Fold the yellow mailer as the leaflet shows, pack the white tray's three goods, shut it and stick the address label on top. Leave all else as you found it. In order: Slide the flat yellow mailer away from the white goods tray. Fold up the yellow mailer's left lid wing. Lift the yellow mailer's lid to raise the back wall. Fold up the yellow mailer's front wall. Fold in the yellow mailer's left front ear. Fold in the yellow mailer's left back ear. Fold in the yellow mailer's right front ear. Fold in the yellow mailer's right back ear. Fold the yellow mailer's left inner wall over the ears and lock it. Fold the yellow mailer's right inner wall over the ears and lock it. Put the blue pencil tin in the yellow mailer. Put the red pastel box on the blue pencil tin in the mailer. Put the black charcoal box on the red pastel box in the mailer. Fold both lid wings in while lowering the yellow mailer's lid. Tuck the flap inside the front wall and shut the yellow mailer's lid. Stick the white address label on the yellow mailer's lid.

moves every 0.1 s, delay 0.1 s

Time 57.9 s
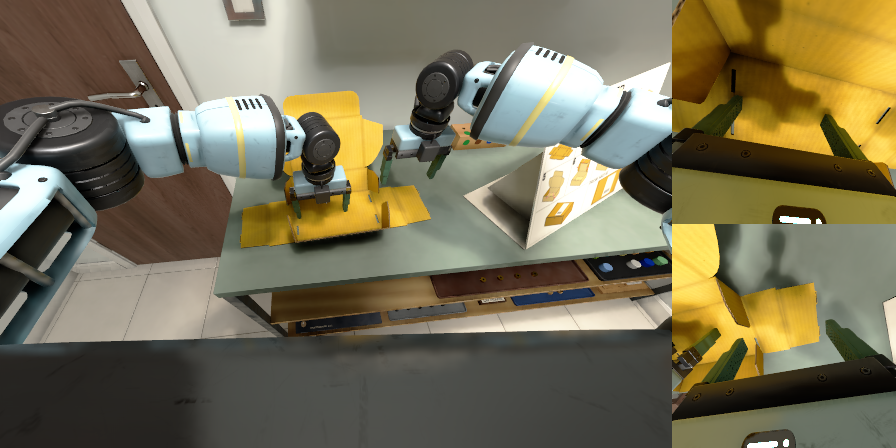C556 R543598351500600500598500519110e598540298 L490617340500600500598500519110e426543302 E499555

hold
R494498499501485501500 L500492500e500492500
R488496495503469503500 L499471500e496480499
R485494492503463504500 L499452500e494473498
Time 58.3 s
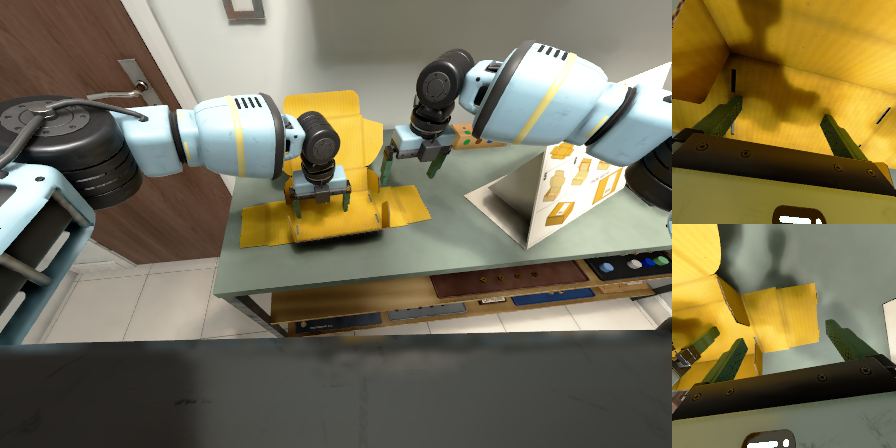C556 R541597349498600501594501533110e599539296 L490614339500600500598500518110e425539301 E499555

R486494490503466503500 L498451497e494474497
R490496494502479502500 L498469498
R497501498500492501500
L500501501
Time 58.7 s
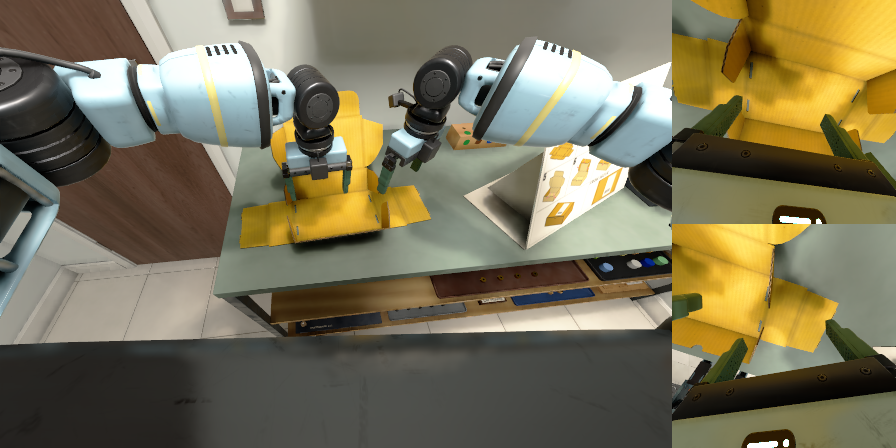C556 R536595347494600503574503567110e599540297 L489599339500600500598500518110e423532301 E499555

hold
R500500500
hold
L500501499
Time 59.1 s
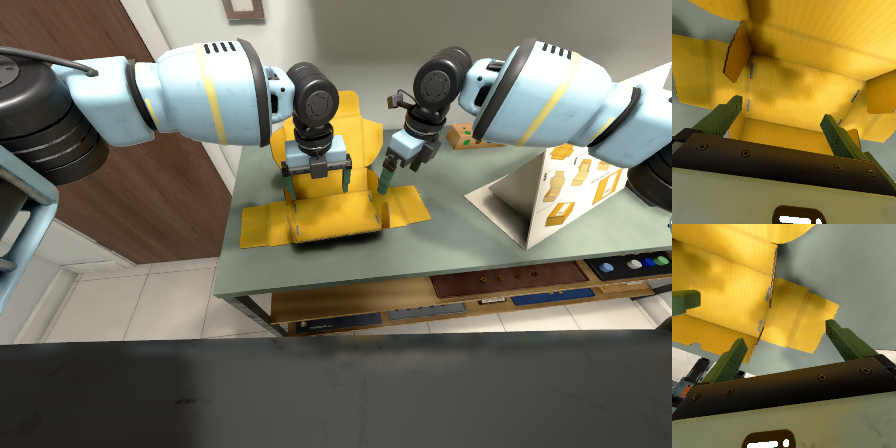C556 R536596347493600502574503568110e599540297 L489599339500600500598500518110e423532301 E499555

L500501498
hold
L500500499
hold
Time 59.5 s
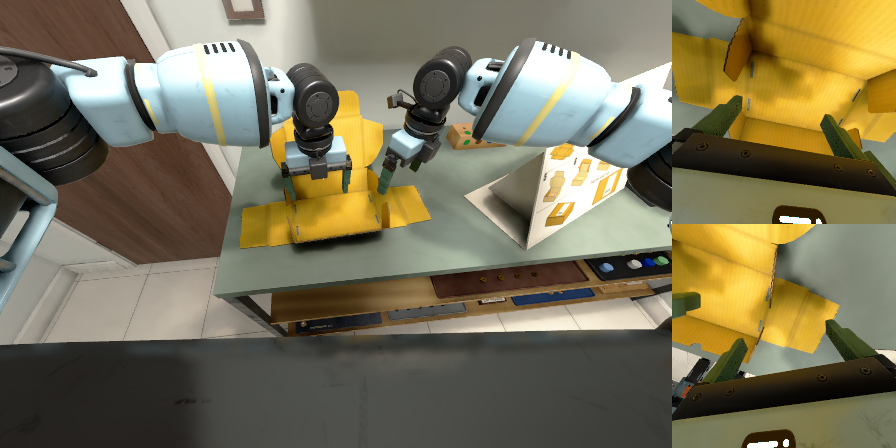C556 R536596347493600502574503568110e599540297 L489599338500600500598500518110e423532301 E499555

hold
R492499497502485502488 L484494490500500500460
R483498493503469503500 L467487480500500500460
R476498492503463503500 L458488475500500500460e453488485
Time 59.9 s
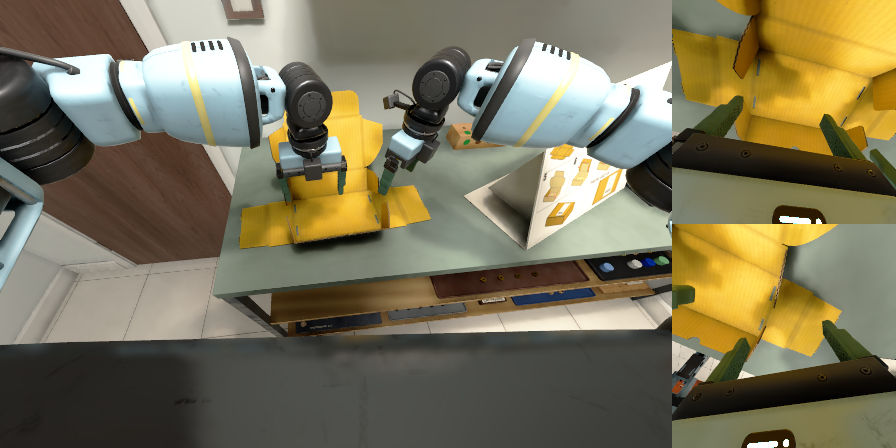C556 R532595345491600502557504582098e598541297 L482596334500600500598500518093e414530298 E499555

R473500493503463504500 L456494473500500500467e453491482
R472501494503464504500 L455499475e452497479
R472504494503465504500 L455501477499499499500e453499476
R475514495503469503500 L454507482500499497500e454503473
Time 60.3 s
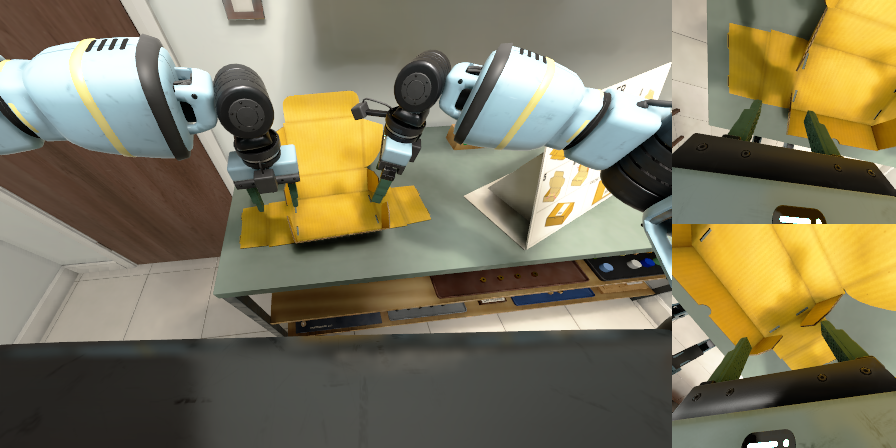C556 R521596343485599499505502600098e593543300 L463595324501600501598499519060e394527290 E499555

R480527496502475503500 L455513487500500496500
R489538498501485502500 L462521492500500496500
R496543500e495519500 L473527495500500497500
R500540500 L486533497
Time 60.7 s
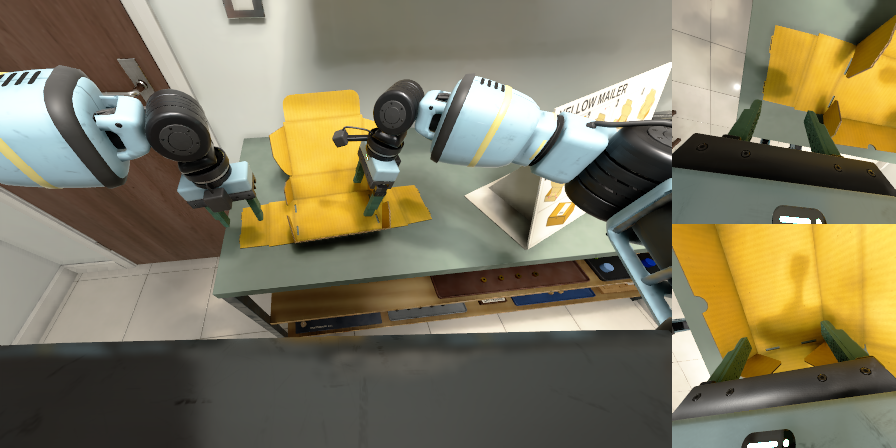C556 R515610341483598496481500598098e589551300 L447602319507600501598493519060e379532279 E499555

R501531500 L496533499
R501523499 L500530500
R500516500 L500524500
L500519500
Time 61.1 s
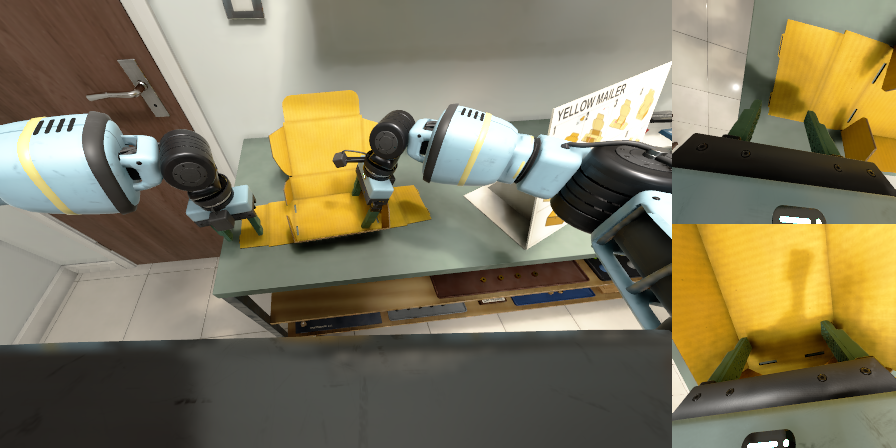C556 R515618342482598497481500598098e588555301 L446615319507600501598493519060e379539280 E499555

R500516500 L500514502
hold
L499505502
hold
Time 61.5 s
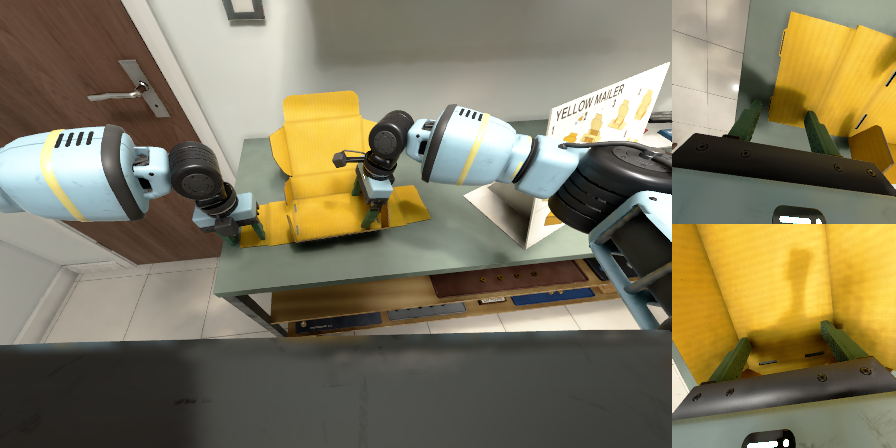C556 R515618342483598497481500598098e587555301 L446618319506600501598494519060e379540281 E499555

hold
R500518500 L504504503e502498502
R500520500 L508504504
L512503505
L513502505500501498500
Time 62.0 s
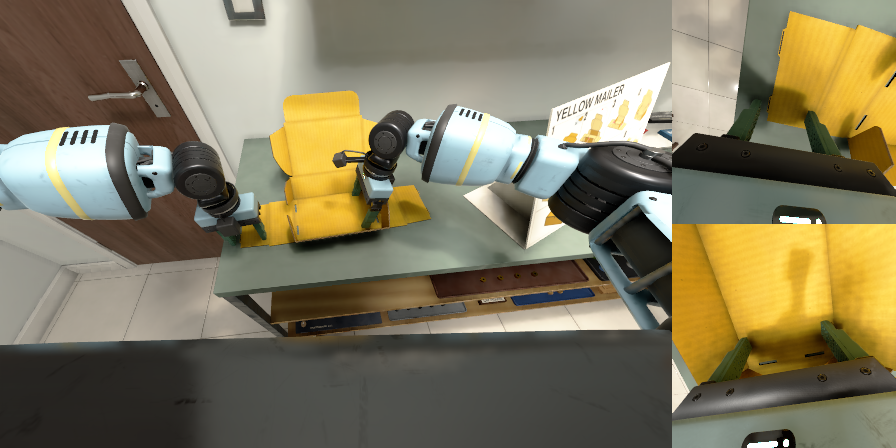C556 R516618343483598497481500598098e588555301 L447618320505600501598495519062e382540283 E499555

L510502504
hold
hold
L507496503
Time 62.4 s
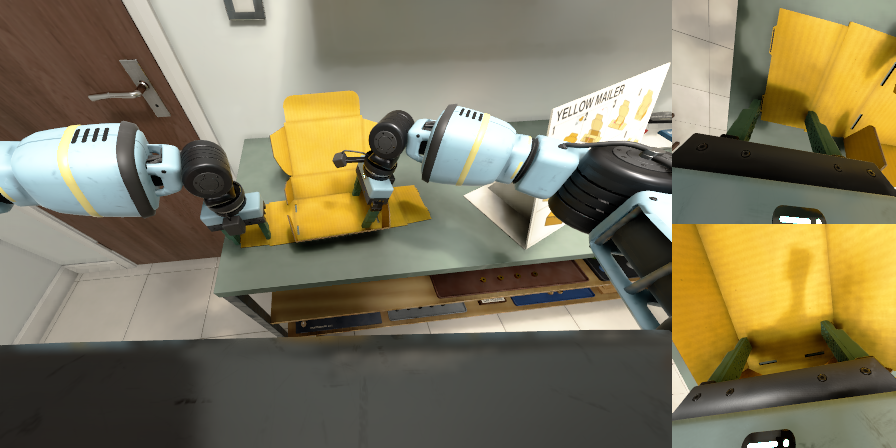C556 R516618342483599497481500598098e588555301 L449618320504600501598496519063e383540284 E499555

L508490504
L510485504500500501500
L511484504500500504500
L514485505499501507500
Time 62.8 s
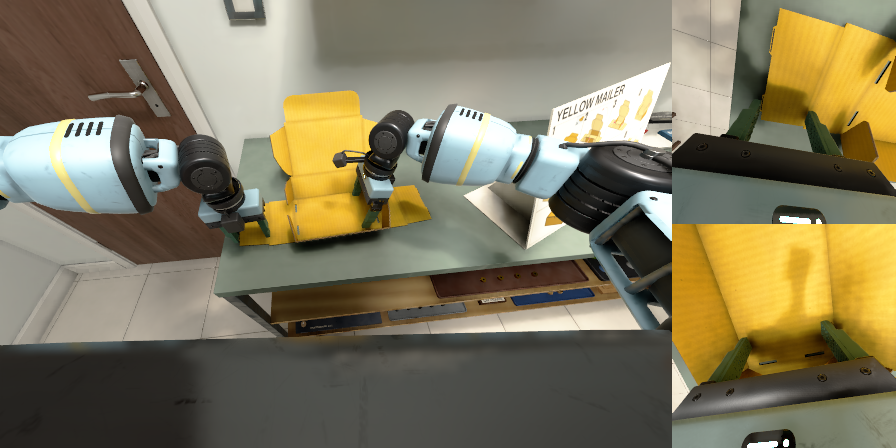C556 R516618342483599497481500598098e588555301 L450614320501600500598499519063e385537286 E499555

L516488505498501508500
L514493505499500504500
L508500504
L498509502501501492500
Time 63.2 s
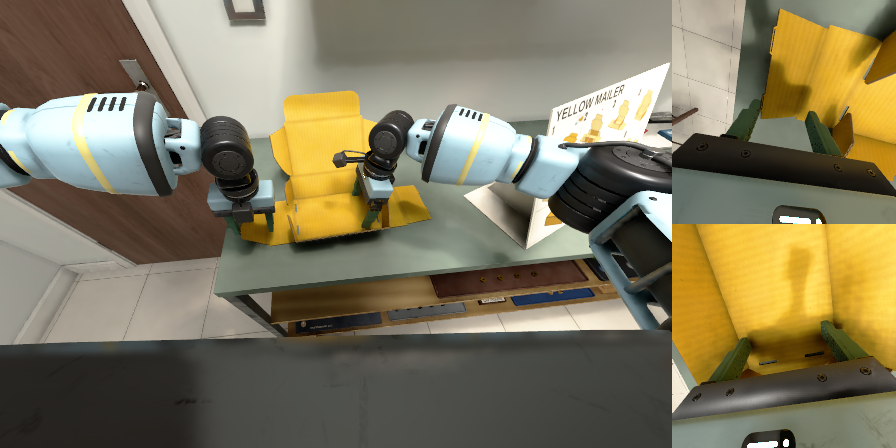C556 R515618342483598497481500598098e588555301 L452609321489599498598511519063e391534290 E499555

L490515500502501487500e470511480
L490520500502501486500e472512480
L494521501502500490500
L497514502501500495500
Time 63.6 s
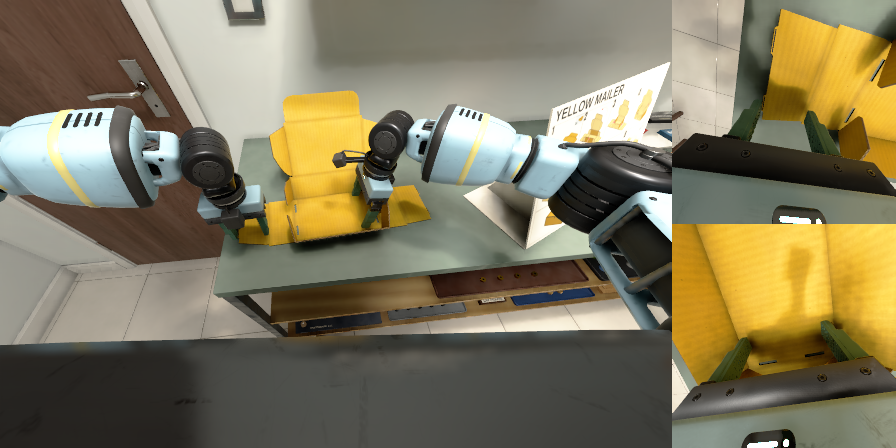C556 R515618342483598497481500598098e588555301 L449615320504600501598496518060e382538283 E499555

L500505503500500498500
L505501503
L511500504
L514495504
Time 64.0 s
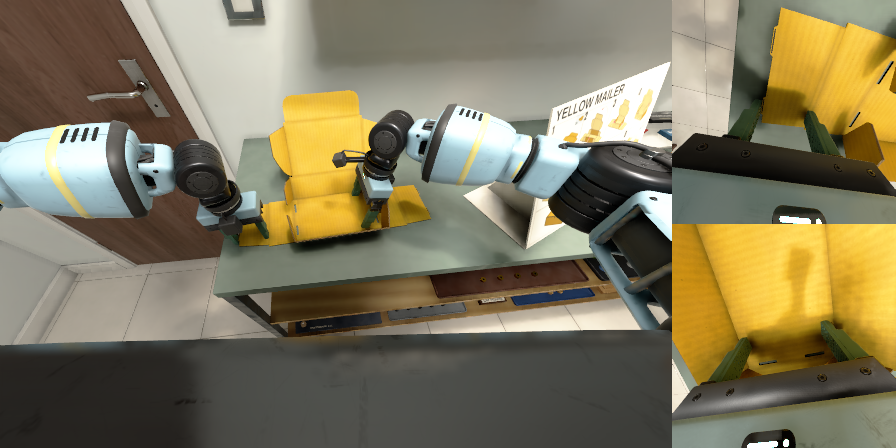C556 R515618342483598497481500598098e588555301 L449617320506600501598494519062e382539283 E499555

L518488505
L521485505500501499500
L521486506500501500500
L518488505500500501506
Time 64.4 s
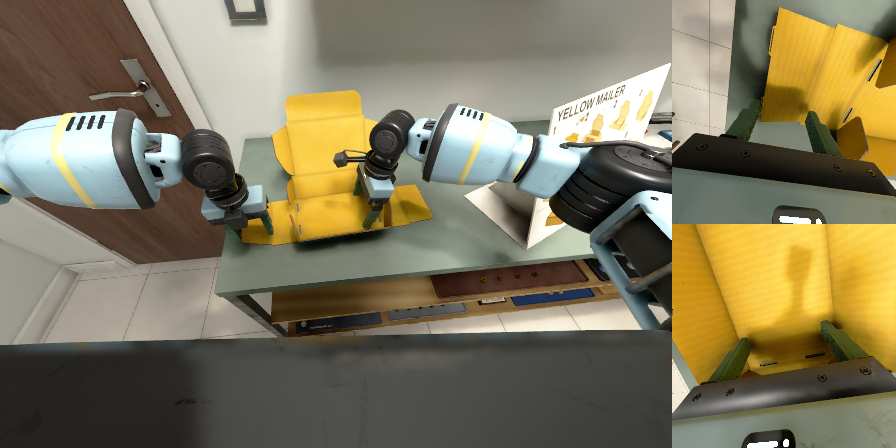C556 R516618343484599497481500598098e588555301 L452612321502600501598498519064e387536287 E499555

L515490504499500502500
L508495503
L503499503
hold
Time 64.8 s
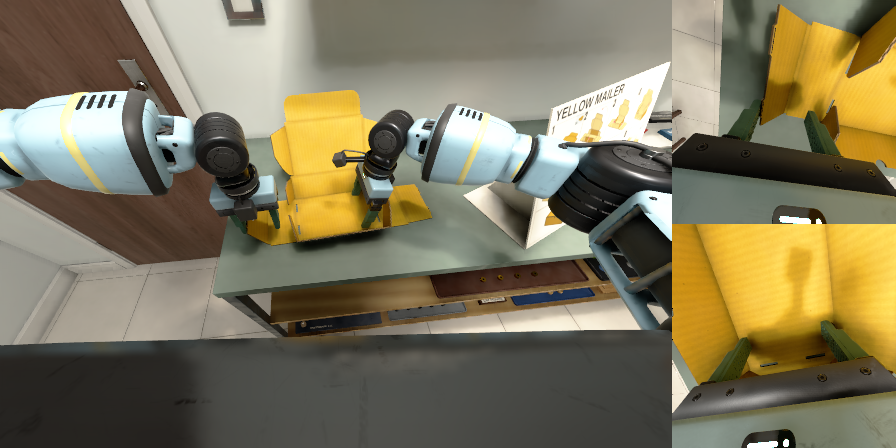C556 R515618342483598497481500598098e588555301 L457607321500600500598500519061e390534289 E499555

hold
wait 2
L501501502500500500490
hold
L501502502500500500460
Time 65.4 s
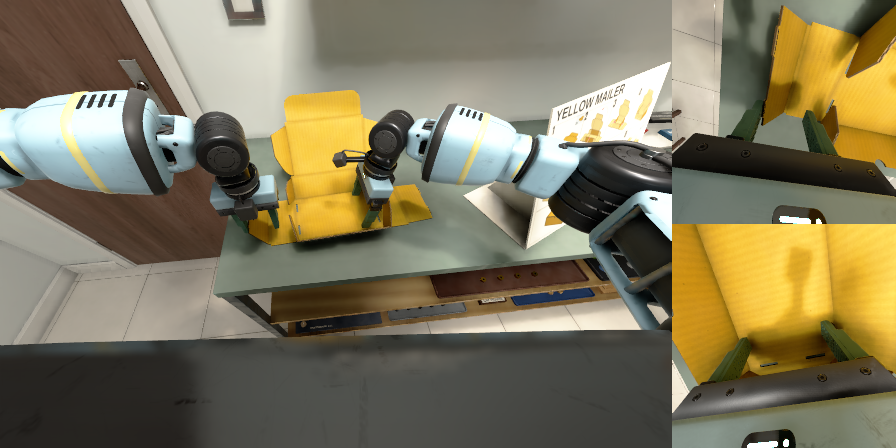C556 R515618342483598497481500598098e588555301 L457607321500600500598500519051e390534289 E499555

L500502502499500500460
L500502502499500500463
hold
hold
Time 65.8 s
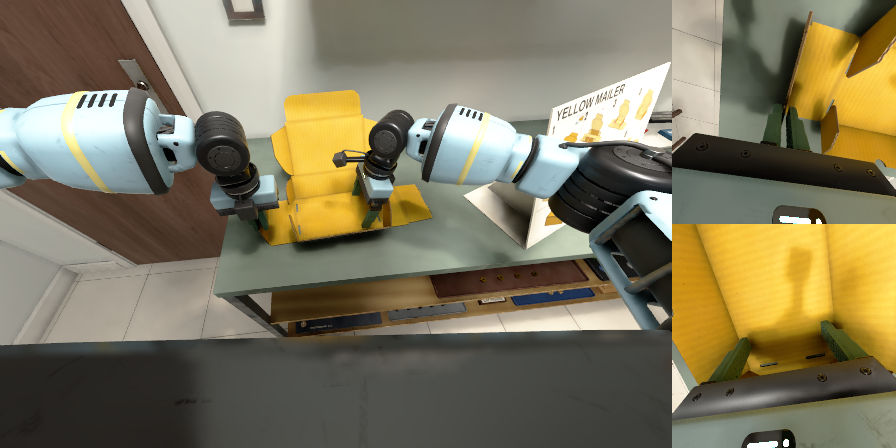C556 R515618342483598497481500598098e588555301 L457607321500600500598500518003e390534289 E499555

L498502502500500500500
hold
hold
hold
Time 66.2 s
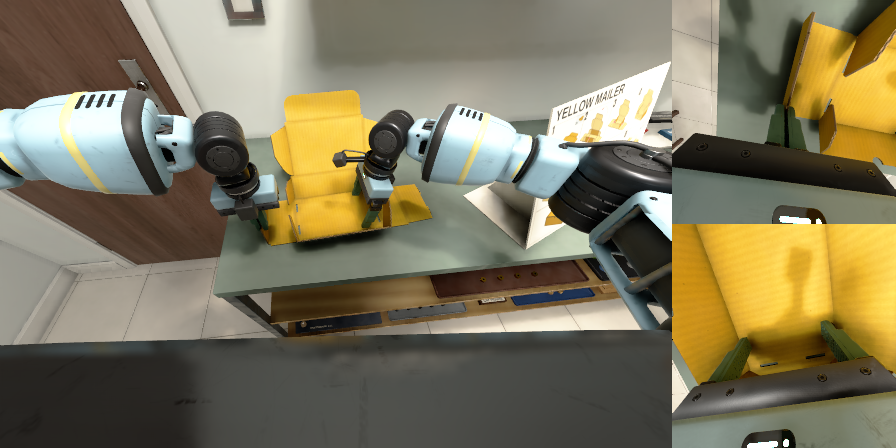C556 R515618342483598497481500598098e588555301 L457607321502600500598498518002e389535288 E499555

L502492502
L506483503e507488503
L510478504e510485504
L513478505e508487503
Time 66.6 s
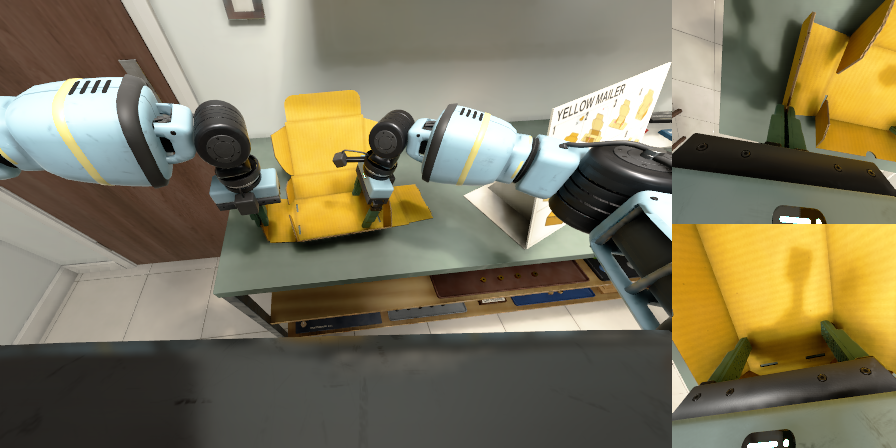C556 R516618342483599497481500598098e588555301 L459601322499600500598501518002e392531289 E499555

L516480505e512489505
L518483506
L521486506
L523489507
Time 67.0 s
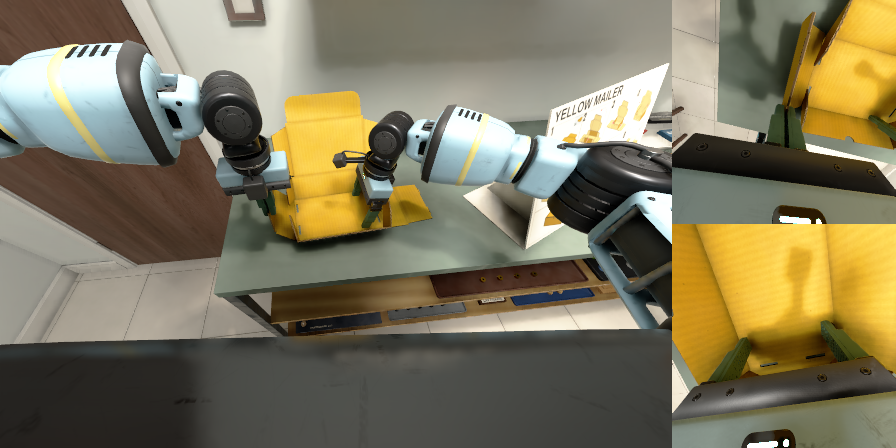C556 R515618343483599497481500598098e587555301 L466593323499600500598501518002e397527292 E499555

L525493507
L524496507
L516499506
hold
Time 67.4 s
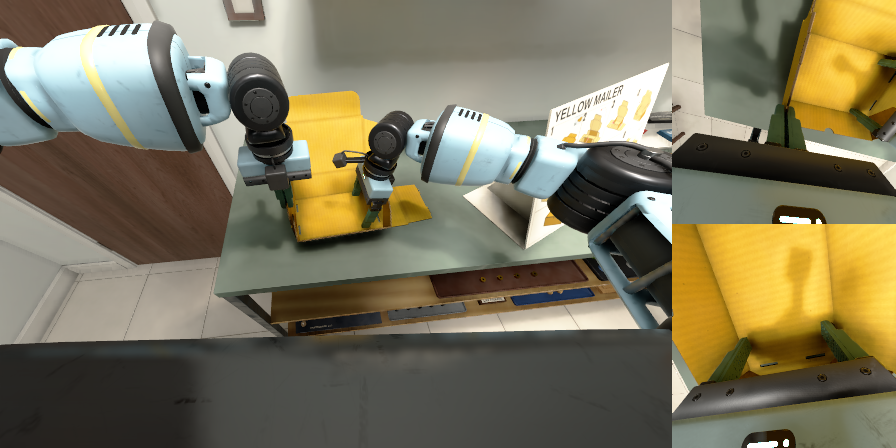C556 R515618343483598497481500598098e587555301 L475591325499600500598501518002e405526295 E499555

L501501503
hold
L501501503500499500526
hold
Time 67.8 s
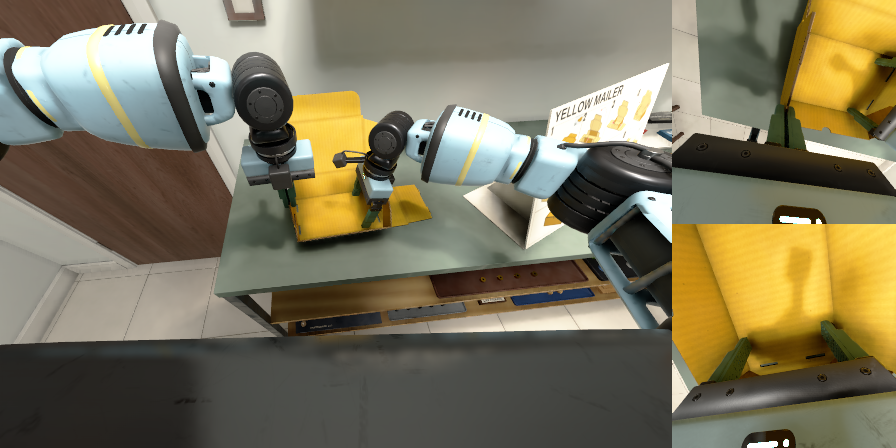C556 R515618343483598497481500598098e587555301 L475591325500600500598501519005e405526296 E499555

L500501503500500499500
hold
L497501502
L484496500501500498500
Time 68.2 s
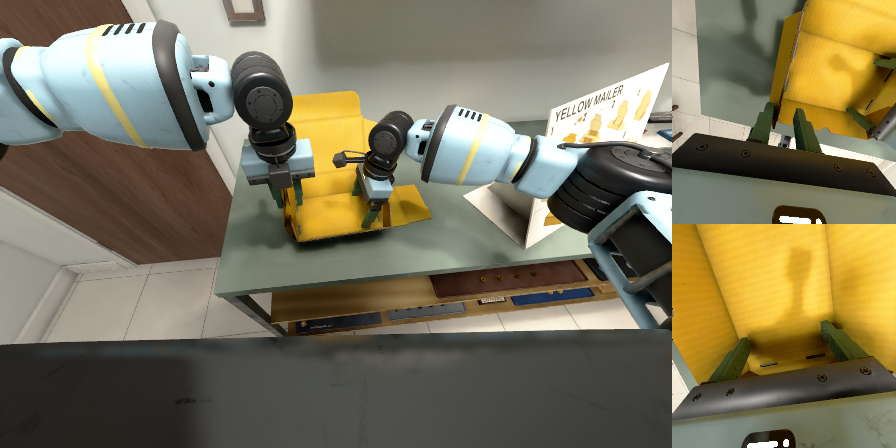C556 R515618343483598497481500598098e587555301 L475591325500600500598500519028e404526295 E499555

L469491499503500497500e465494483
L456492503508499497500e456494474
L449498507513499498500e451500468
L447505511517499498500e450506463
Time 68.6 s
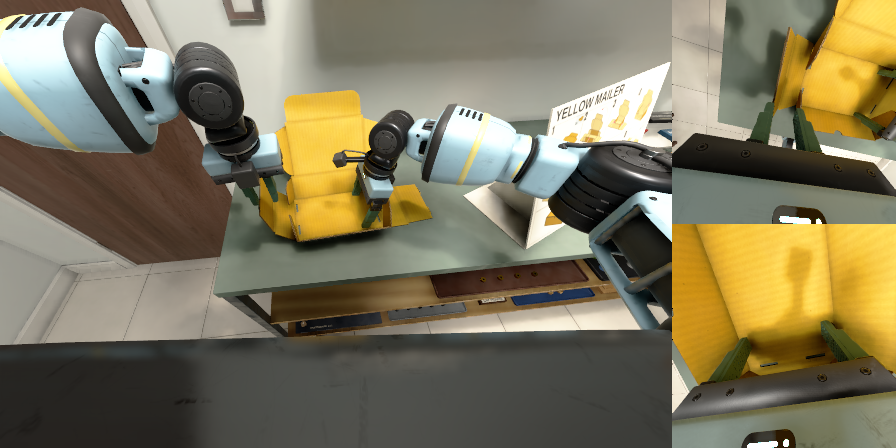C556 R515618342483598497481500598098e588555301 L458587325504599512598493519028e387525285 E499555

L450512514519498498500
L466527520520497498500
L485540525520497497500
L504540522517498495500
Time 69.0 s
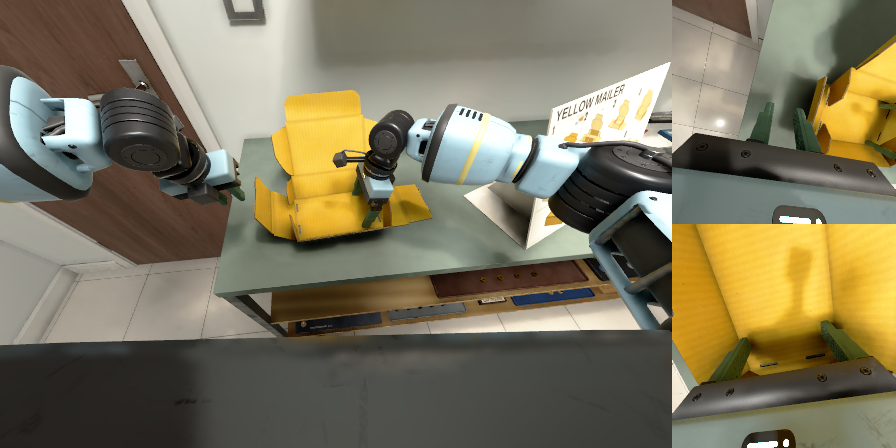C556 R516618342483599497481500598098e588555301 L443597332507591541597484519028e373533274 E499555

L515530517513498494500
L522512512508499495500e509510511
L526497509505499497500e514500515
L527488508504499499500e517495517
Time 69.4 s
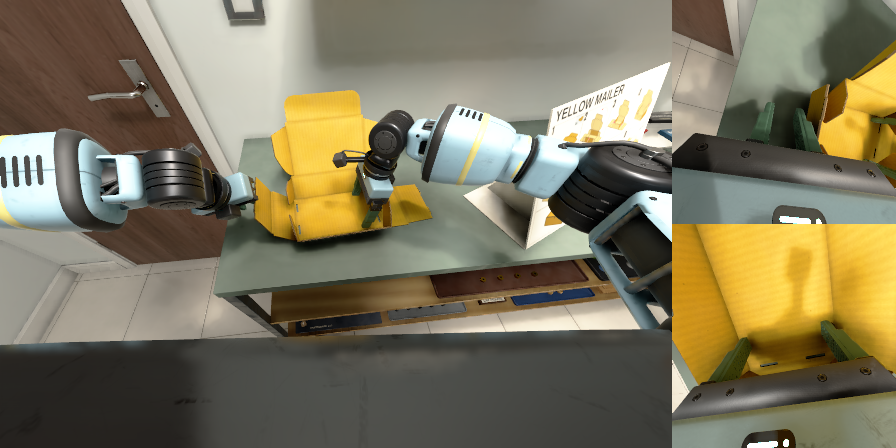C556 R515618343483598497481500598098e588555301 L451603337512583554595474518028e376539278 E499555

L527488507504499500500e519495518
L527490507505498501500
L528494507506498501500
L529501507506499501500
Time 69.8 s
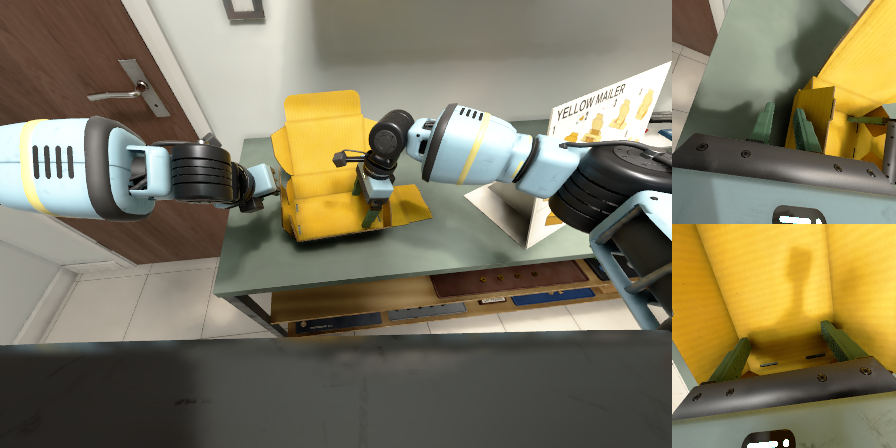C556 R515618342483598497481500598098e588555301 L463598339510579560595474518028e385537286 E499555

L527505507505499501500
L516506505
L505504503
L500503502
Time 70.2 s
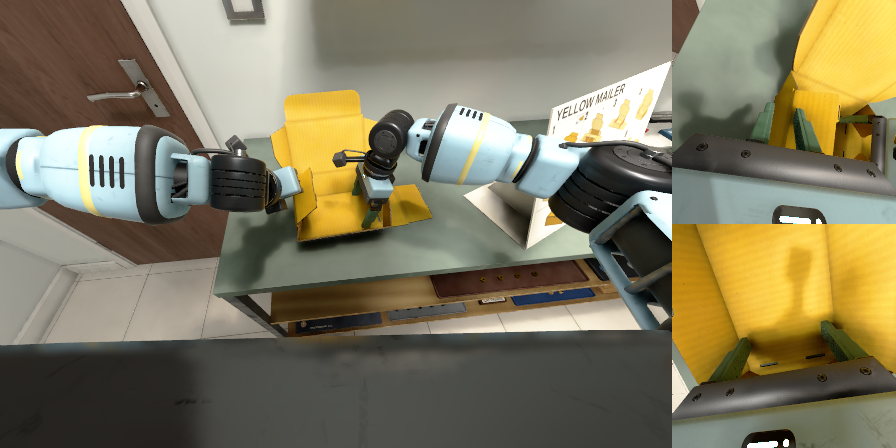C556 R515618342483598497481500598098e588555301 L470598340509576565595474518028e392539290 E499555

hold
R500517499500501500512
R500501500
R501483501e504488500
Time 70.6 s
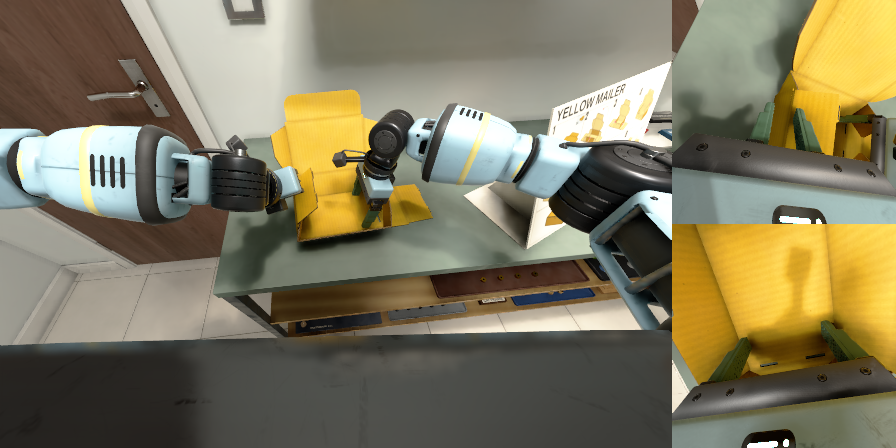C556 R516617342484599497481500598110e588554301 L471598340509576564595473518029e392539290 E499555

R502464502500500501500
R504455502
R510462502
R518472505
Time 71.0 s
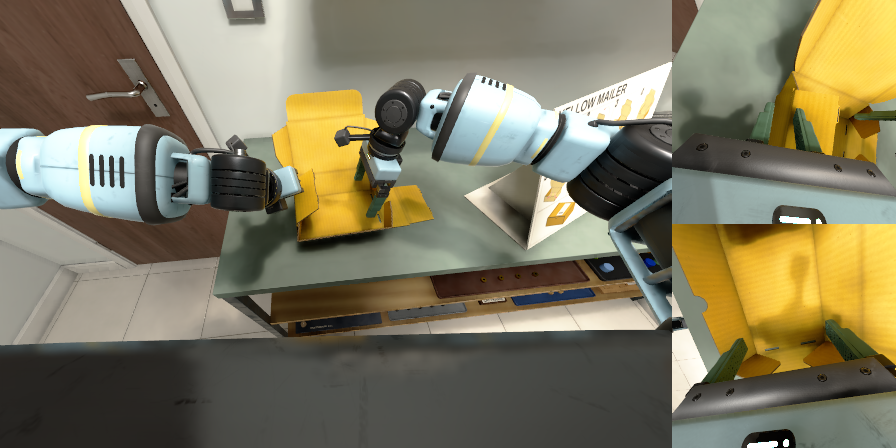C556 R518601342483598497481500598110e590546300 L470599340509576564595474518028e392539290 E499555

R527485507
R530496506e519495492
R520501504
hold
